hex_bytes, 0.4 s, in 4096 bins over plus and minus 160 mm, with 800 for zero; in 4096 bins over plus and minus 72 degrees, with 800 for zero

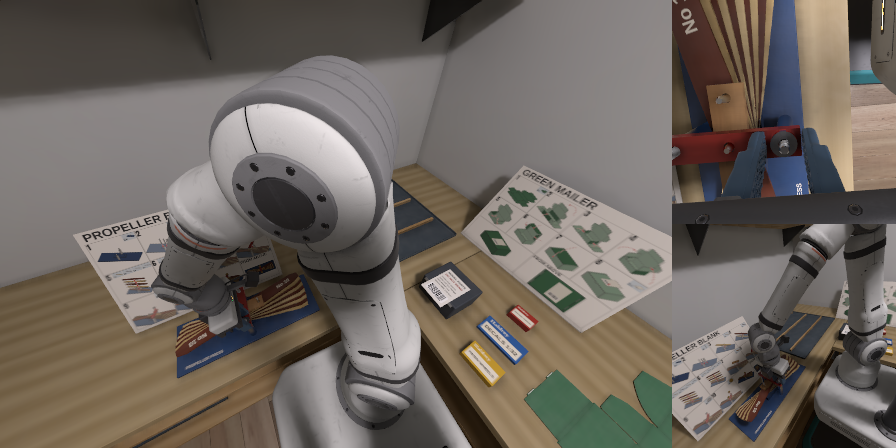R -227 561 221, 15 99 7, 45 0 -89, 29. Base. Camera 660, 0 71 70, 100 0 0

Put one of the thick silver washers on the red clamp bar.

8667D36DC8048017E4BD7800800800
